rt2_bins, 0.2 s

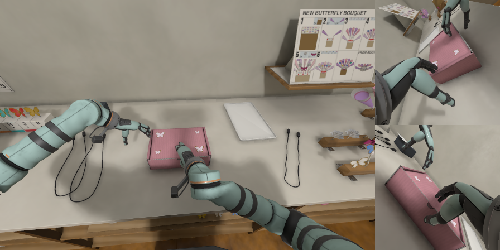R 446 -9 900, 41 11 -91, 87 24 42, 50, tips 13 7 105, 18 72 106, 4 69 105. L 536 166 918, 3 -6 -100, -35 93 -6, 81, tips 13 8 104, 18 -87 105, 4 -85 105. Base. Camera 148 -6 1368, 71 -6 -70, -7 -100 1

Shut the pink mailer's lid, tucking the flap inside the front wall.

0 132 115 145 122 136 146 1 128 119 127 128 134 129 128 140 128 136 148 145 119 118 146 63 128 123 128 128 132 128 128 134 128 128 128 128
